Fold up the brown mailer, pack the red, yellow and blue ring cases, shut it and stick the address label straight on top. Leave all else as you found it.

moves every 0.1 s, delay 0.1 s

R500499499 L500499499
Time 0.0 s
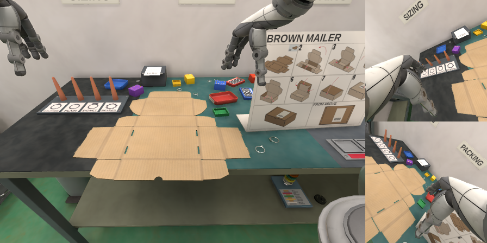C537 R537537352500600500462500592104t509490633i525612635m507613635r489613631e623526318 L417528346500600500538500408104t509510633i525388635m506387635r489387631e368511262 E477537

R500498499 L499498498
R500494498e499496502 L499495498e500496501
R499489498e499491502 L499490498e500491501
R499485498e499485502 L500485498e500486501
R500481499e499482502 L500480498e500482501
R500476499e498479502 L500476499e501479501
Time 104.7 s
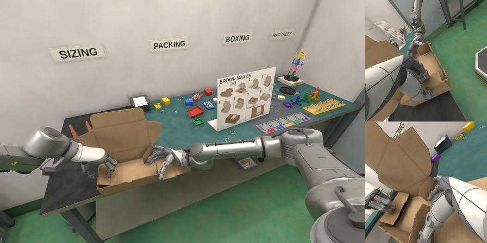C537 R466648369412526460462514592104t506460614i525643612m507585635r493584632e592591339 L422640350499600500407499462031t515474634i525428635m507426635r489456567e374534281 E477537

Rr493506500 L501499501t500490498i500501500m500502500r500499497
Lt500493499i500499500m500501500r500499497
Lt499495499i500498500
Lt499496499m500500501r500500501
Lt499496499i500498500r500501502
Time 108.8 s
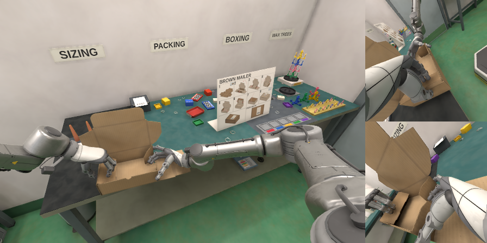C537 R466648369412526461464514592104t506471625i525644611m507587635r493587631e591589341 L421640350499600500406499465028t515473634i525430635m507427635r489455564e374535282 E477537

L498522501499503503500t499497499m500499500r500500501
L499516502t499499499i500498500r500501502
L499508501t499499500r500501503
Lt499499500i500501500r500501503
Lt499495499i500503499m500501500
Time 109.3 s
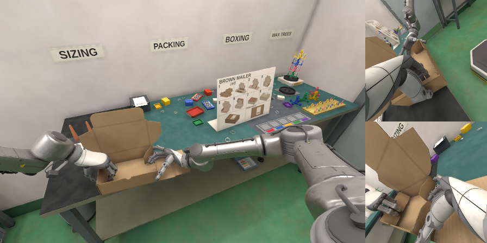C537 R466648368412526461464514592104t507472625i525644611m507587635r493587631e591589341 L420647350496600499405496468030t515472634i525426635m507426635r489455565e375540285 E477537

Lt499493499i500504500m500502500r500500499
Lt499494499r500499497
Lt499495499
Lt498497499i500501500r500499498
Lt498498499m500499500
L499501500t499488497i499505498m500504499r500500501
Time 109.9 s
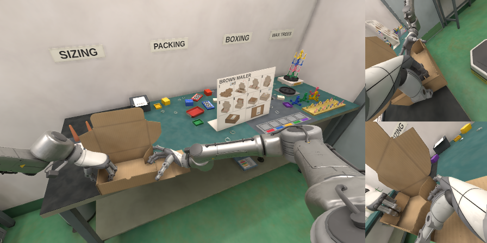C537 R466648368412526461464514592104t507472625i525644611m507587635r493587631e591589341 L420647350496600499405496468027t515471634i525428635m507427635r489455564e375540285 E477537

L498501500500500499500t501474492i498513496m499511496
L497501500t503461484i498519493m499519492r500501500
L498501500501500499500t503463483i498517494r500499498
L500501501501500497500t502463483i499512496m499511496r500499497
L500500500501500495500t502464483m499506499
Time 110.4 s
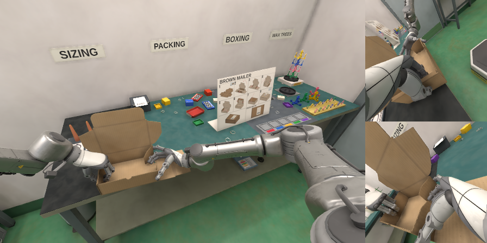C537 R466648369412526461464514592104t506471625i525644611m507587635r493587631e591589341 L419648350497600500405497469006t517463632i524441631m507441630r489454563e374541283 E477537

L500499500501500494500t502464483
L500500500502500493500t501466482i498509496m500507497r500500499
L500500500502499492500t501466482
L499500500502499493500t501466482
L499500500502499492500t500467483
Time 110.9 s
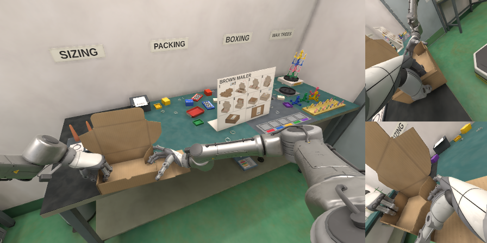C537 R466648368412526461464514592104t507472625i525644611m507587635r493587631e591589341 L418647350507600503405508469004t517461632i524441632m506440632r489452561e370546279 E477537

L499499500502499491500t500467483
L498499499502499490500t500467483
L498499499502499490500t499467483
L498499499502499490500t499467483
L497499499502499490500t500463481i499514495m499513495
